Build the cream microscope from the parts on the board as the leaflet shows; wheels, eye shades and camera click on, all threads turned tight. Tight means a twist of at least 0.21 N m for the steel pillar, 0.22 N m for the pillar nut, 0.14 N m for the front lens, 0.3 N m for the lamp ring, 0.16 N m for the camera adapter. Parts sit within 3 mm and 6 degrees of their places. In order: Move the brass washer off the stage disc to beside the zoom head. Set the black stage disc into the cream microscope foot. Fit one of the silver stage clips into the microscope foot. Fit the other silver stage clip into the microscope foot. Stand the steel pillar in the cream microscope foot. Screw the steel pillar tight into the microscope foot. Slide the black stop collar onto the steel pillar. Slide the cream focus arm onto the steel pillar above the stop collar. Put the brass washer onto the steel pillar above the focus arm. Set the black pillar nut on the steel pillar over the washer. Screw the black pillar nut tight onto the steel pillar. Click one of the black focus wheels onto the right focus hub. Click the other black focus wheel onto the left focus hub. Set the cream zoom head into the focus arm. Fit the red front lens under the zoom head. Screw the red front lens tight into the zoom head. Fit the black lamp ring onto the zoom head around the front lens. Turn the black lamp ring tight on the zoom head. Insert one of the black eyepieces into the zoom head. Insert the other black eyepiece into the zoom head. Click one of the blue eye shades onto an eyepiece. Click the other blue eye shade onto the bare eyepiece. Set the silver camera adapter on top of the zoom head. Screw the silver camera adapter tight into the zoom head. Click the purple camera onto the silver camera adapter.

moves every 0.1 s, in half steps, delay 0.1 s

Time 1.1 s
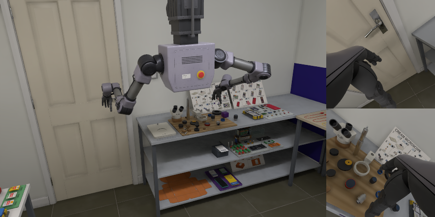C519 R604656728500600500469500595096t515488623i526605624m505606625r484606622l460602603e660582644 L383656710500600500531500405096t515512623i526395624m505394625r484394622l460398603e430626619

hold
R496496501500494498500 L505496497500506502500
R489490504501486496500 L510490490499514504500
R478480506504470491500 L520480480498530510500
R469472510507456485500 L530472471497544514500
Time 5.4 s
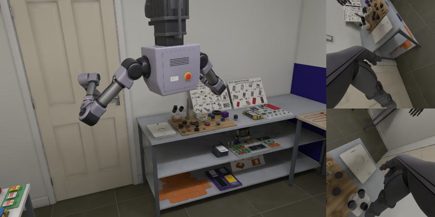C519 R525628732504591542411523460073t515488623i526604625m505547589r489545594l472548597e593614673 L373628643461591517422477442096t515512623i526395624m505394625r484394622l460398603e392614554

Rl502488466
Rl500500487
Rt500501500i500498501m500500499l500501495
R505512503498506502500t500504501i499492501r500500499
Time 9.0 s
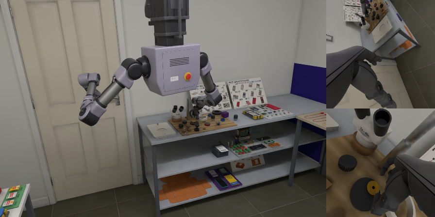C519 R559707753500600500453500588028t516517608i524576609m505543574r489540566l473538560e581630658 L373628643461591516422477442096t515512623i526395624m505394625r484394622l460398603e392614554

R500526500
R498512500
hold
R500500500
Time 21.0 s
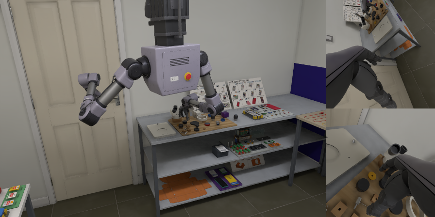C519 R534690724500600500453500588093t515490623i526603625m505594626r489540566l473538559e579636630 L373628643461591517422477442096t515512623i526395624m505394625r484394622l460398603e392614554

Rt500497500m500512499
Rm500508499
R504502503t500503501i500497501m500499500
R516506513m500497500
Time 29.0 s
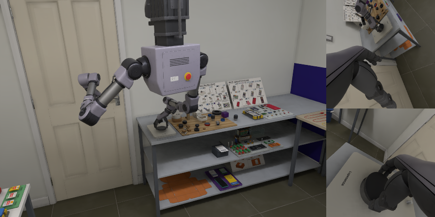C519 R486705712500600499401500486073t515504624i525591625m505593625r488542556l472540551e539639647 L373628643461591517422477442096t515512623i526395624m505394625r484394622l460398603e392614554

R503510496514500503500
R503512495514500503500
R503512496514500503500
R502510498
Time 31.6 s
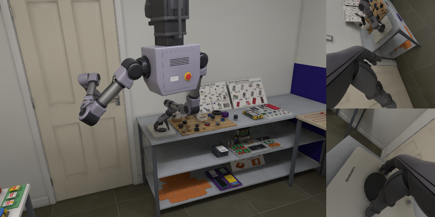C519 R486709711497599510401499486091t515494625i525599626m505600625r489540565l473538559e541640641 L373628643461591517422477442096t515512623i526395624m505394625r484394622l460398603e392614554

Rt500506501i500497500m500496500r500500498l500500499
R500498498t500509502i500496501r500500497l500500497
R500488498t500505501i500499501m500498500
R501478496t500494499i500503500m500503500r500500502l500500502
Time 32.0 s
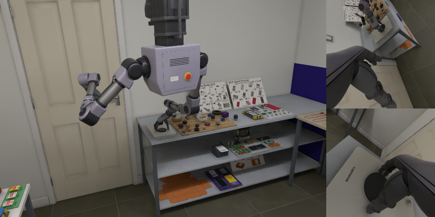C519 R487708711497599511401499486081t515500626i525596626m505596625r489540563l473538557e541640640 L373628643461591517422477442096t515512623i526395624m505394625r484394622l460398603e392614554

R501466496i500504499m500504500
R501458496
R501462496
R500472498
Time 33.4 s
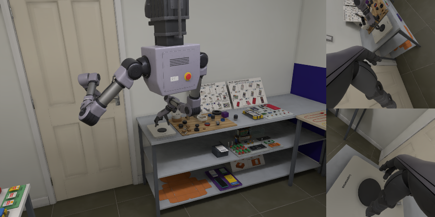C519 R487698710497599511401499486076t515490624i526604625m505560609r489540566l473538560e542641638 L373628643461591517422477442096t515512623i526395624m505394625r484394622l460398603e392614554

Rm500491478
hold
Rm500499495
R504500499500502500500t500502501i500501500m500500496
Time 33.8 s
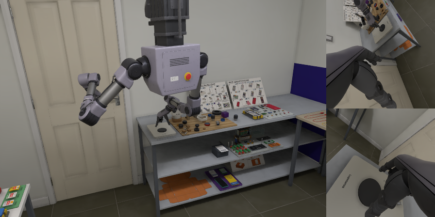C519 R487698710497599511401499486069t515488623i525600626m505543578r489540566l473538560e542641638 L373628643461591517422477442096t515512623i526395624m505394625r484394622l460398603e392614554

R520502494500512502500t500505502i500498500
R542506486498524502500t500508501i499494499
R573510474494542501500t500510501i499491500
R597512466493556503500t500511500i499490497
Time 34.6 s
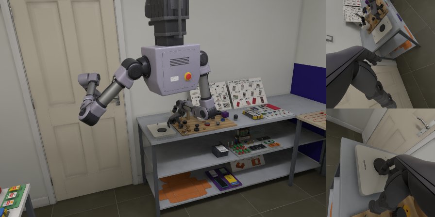C519 R517701699500600504411499546039t515509619i524581617m505544575r489540566l473538560e573638614 L373628643461591517422477442096t515512623i526395624m505394625r484394622l460398603e392614554

R583512472494550501500t500510492i499490495
R557508483496532499500t500510496i499490498
R526504493500516500500t500510499i499495500
Rt500505500i499495500
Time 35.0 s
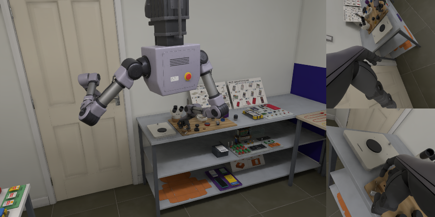C519 R533703694500600500430500572020t515521609i523569610m505543575r489540566l473538560e583633607 L373628643461591517422477442096t515512623i526395624m505394625r484394622l460398603e392614554

Ri499496500
hold
Rt500501500
Rt500503500
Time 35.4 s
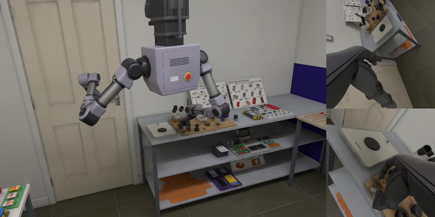C519 R534703694500600500431500573014t515525609i522565610m505543575r489540566l473538560e583633607 L373628643461591517422477442096t515512623i526395624m505394625r484394622l460398603e392614554

R500506500t500499500i500499500
R500518500500498500500t501502498i500496498m500500498r500500499l500500499
R500530500t500502499i500501500m500500499r500500501
R500536500t500502500m500500501r500500501
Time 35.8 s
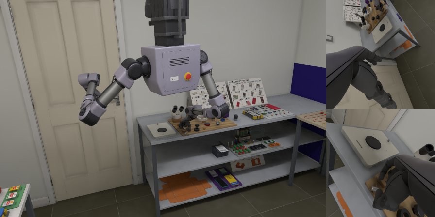C519 R534707694500600500430500572011t516527608i522562608m505544573r489540566l473538559e582633607 L373628643461591517422477442096t515512623i526395624m505394625r484394622l460398603e392614554

R500536500m500500501r500500501
R500530500500498500500l500500501
R502522500
hold
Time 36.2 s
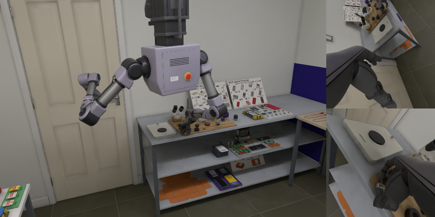C519 R534714694500600500430500571012t515528609i523565609m505544574r489540567l473538560e580635609 L373628643461591517422477442096t515512623i526395624m505394625r484394622l460398603e392614554

R500502500
hold
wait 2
R500504500
R500508500
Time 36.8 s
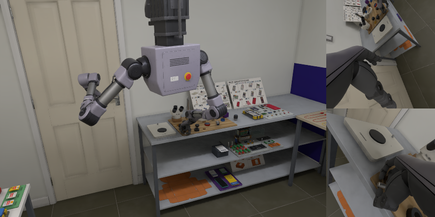C519 R534714694500600500430500571012t515528609i523565609m505544574r489540567l473538560e579635609 L373628643461591517422477442096t515512623i526395624m505394625r484394622l460398603e392614554

R500508500
R500506500
hold
hold
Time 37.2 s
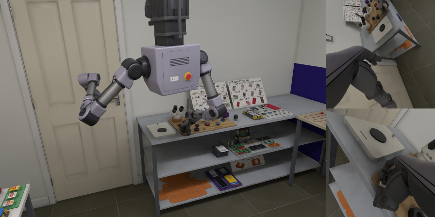C519 R534716694499600500430500571012t515528609i523565609m505544574r489540567l473538560e579635609 L373628643461591517422477442096t515512623i526395624m505394625r484394622l460398603e392614554

Rt500502500i500499501
Rt500505500i500496501
hold
Ri500495500
Rt500502500i500495500
Ri500495500
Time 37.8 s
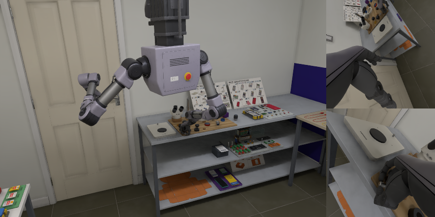C519 R534716694499600500430500571005t516532609i522560610m505544574r489540567l473538560e579635609 L373628643461591517422477442096t515512623i526395624m505394625r484394622l460398603e392614554

Rt500502500i500495500
Rt500499499i500499499
Rt501503498i500497498m500500498r500500498l500500498
Rt501507496i500495496m500500497r500500497
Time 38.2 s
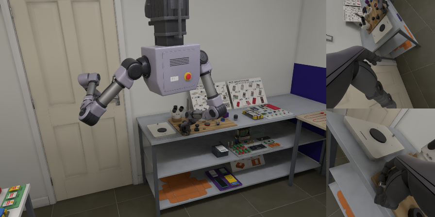C519 R534716694500600500430500571003t515532608i522557609m505544574r489540567l473538560e579635609 L373628643461591517422477442096t515512623i526395624m505394625r484394622l460398603e392614554

R500502500i499494497m500500497l500500497
Rt501508497i500493497m500500497r500500497
Rm500500497r500500497l500500498
R500502500m500500497l500500498
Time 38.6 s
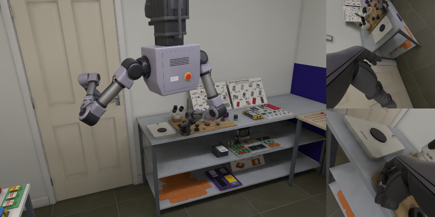C519 R534716694500600500430500571001t515534607i522556608m505544570r489540563l473538557e579635609 L373628643461591517422477442096t515512623i526395624m505394625r484394622l460398603e392614554

Rm500500497r500500497l500500498
Rm500500497l500500498
hold
Rm500500497r500501497l500501498
hold
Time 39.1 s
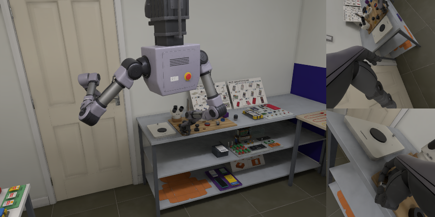C519 R534716694499600500430500571001t515534608i522556608m505544566r489540559l473538554e579635609 L373628643461591517422477442096t515512623i526395624m505394625r484394622l460398603e392614554

hold
R500494500m500501498r500501499l500501498
R500486500
R500470502
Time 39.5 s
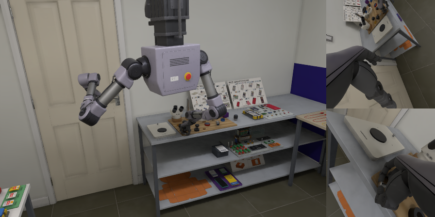C519 R534715694500600500430500571001t515534608i522556609m505544563r488542557l472539552e579635609 L373628643461591517422477442096t515512623i526395624m505394625r484394622l460398603e392614554

R505456507r500501499l500501499
R526450534
R551450563500502500500
R564458586
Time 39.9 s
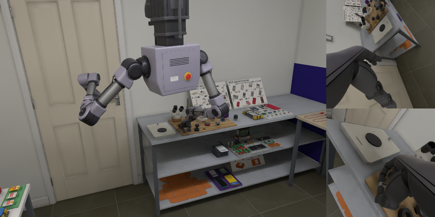C519 R537706699500600500430500571001t515534608i522556609m505545563r488543556l472540551e589631615 L373628642461591516422477442096t515512623i526395624m505394625r484394622l460398603e392614554

R567472591
R569490591
R573504594
R571520594500502500500
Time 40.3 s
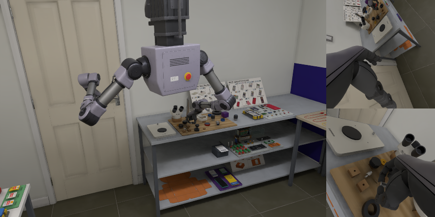C519 R552701719499600500430500572001t515534608i522556609m505545563r488543556l472540551e601625635 L373628643461591517422477442096t515512623i526395624m505394625r484394622l460398603e392614554

R566532587
R552540568
R532540543
R513536517500502498500
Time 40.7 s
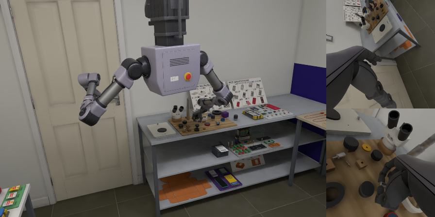C519 R565708736499600500431500572001t515534608i522556609m505545563r488543556l472540551e596625649 L373628643461591517422477442096t515512623i526395624m505394625r484394622l460398603e392614554

R503528505
R500514498
R500504500
hold
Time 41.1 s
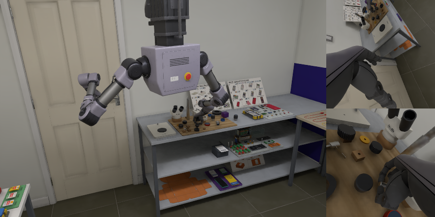C519 R566713737500600500432500573001t515534608i522556609m505545563r488543556l472540551e593626650 L373628643461591517422477442096t515512623i526395624m505394625r484394622l460398603e392614554

hold
hold
R500504498
R500506498
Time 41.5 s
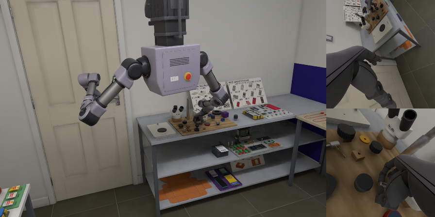C519 R566713737500600500432500573001t515534608i522556609m505545563r488543556l472540551e593626650 L373628643461591517422477442096t515512623i526395624m505394625r484394622l460398603e392614554

R500508500
R500508502
R500508500
R498506500
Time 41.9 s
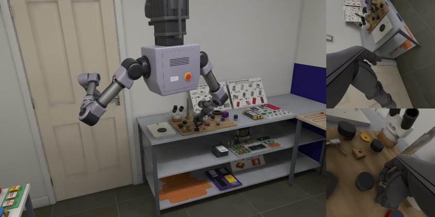C519 R566715737500600500432500573001t515534608i522556609m505545563r488543556l472540551e591627651 L373628643461591517422477442096t515512623i526395624m505394625r484394622l460398603e392614554

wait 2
R502500500
hold
Rt502506498i500494497
Rt501502499i500498499
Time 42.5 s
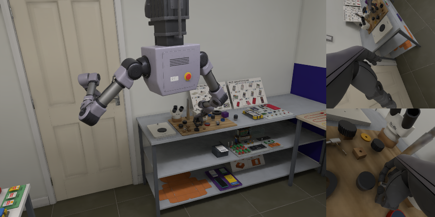C519 R566716737500600500432500573001t515534608i522556609m505545563r488543556l472540551e591627651 L373628643461591517422477442096t515512623i526395624m505394625r484394622l460398603e392614554

Rt500499500i500501500
hold
R500500500500498500500t500499500i500501500
Rt500499500i500501500
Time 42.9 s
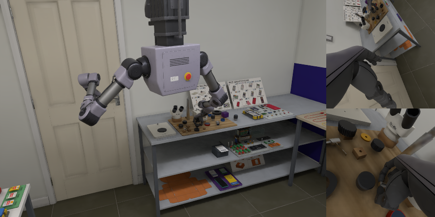C519 R566715737500600500431500573004t515533608i522558609m505545563r488543556l472540551e591627651 L373628643461591517422477442096t515512623i526395624m505394625r484394622l460398603e392614554

Rt500497500i500503500
Rt500492502i501508500m500499503r500499503l500499502
Rt500492500i501508500m500499507r500499505l501498505
Rt500494501m500498507r500499505l501497506
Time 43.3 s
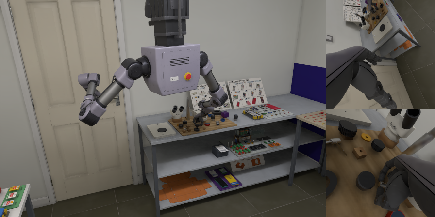C519 R566715737500600500431500572010t515529608i522563609m505544564r488542557l472540552e591627651 L373628643461591517422477442096t515512623i526395624m505394625r484394622l460398603e392614554

Rt500496500m500499507r500499506l500498506
Rt500499500m500500505r500499505
Rt501500500r500499504l500500503
Rm500501502
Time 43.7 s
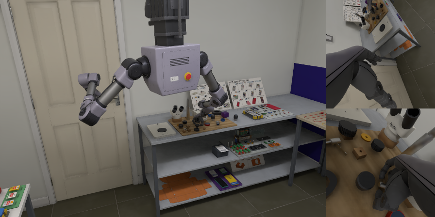C519 R566715737500600500431500572016t515524608i523567609m505543573r489541564l473537558e591627651 L373628643461591517422477442096t515512623i526395624m505394625r484394622l460398603e392614554

Rr500500501
Rr500500501
R500498500
R500486500
R500474500t500501500
R500460500
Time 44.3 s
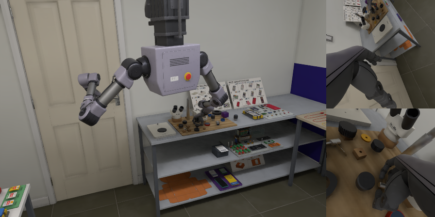C519 R566713737500600500431500572015t516525608i523567609m505544574r489540566l473537560e593626650 L373628643461591517422477442096t515512623i526395624m505394625r484394622l460398603e392614554

R500454500
R500456500
R500468500
R500484500
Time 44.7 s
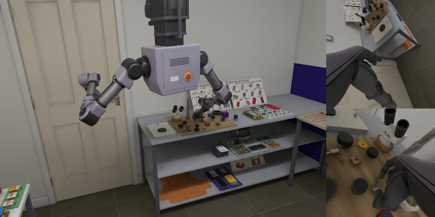C519 R566704737500600500431500572015t516526608i523567609m505544574r489540566l473537560e600622648 L373628643461591517422477442096t515512623i526395624m505394625r484394622l460398603e392614554

hold
R500500500
hold
R500496500
R500476500
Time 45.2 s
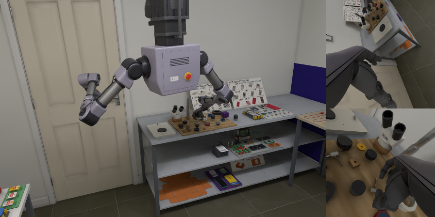C519 R566703737500600500431500572015t516526608i523567609m505544574r489540566l473537560e600622649 L373628643461591517422477442096t515512623i526395624m505394625r484394622l460398603e392614554

R500454500
R502444500
R500448500
R498468500
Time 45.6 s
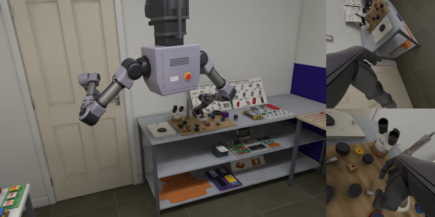C519 R566693737500600500431500572015t516526608i523567609m505544574r489540566l473537560e608615649 L373628643461591517422477442096t515512623i526395624m505394625r484394622l460398603e392614554

hold
hold
hold
hold
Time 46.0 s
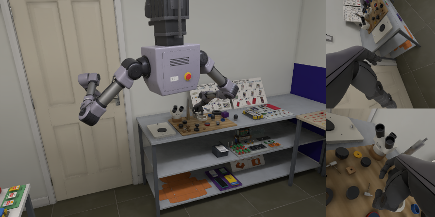C519 R566691737500600500431500572015t516526608i523567609m505544574r489540566l473537560e609614649 L373628643461591517422477442096t515512623i526395624m505394625r484394622l460398603e392614554

B503493499
B509481499
B515469498
B520458497
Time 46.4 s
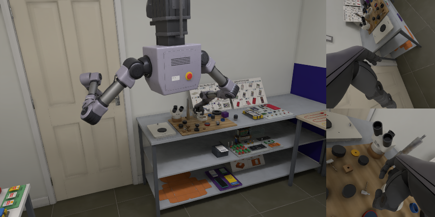C519 R570691743500600500431500573015t516526608i523567609m505544574r489540566l473537560e614614655 L378628649461591517422477442096t515512623i526395624m505394625r484394622l460398603e397614561

B522451496
B524446496
B525447496
B524450496
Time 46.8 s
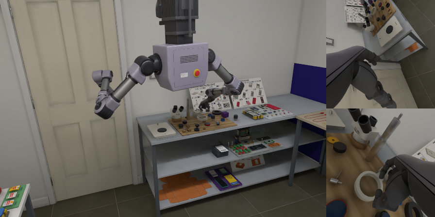C519 R587691763500600500432500573015t516526608i523567609m505544574r489540566l473537560e629614674 L393628672461591517421477443096t515512623i526395624m505394625r484394622l460398603e411614583

B521456496
B515466497
B510478498
B504491499
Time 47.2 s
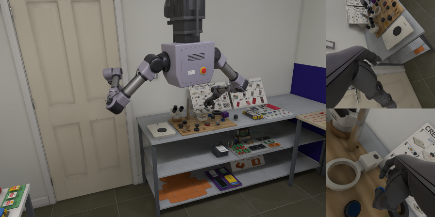C519 R599690777500600500433500574015t516526608i523567609m505544574r489540566l473537560e639614687 L404628687461591517421477444096t515512623i526395624m505394625r484394622l460398603e421614598

hold
R497502495
hold
hold
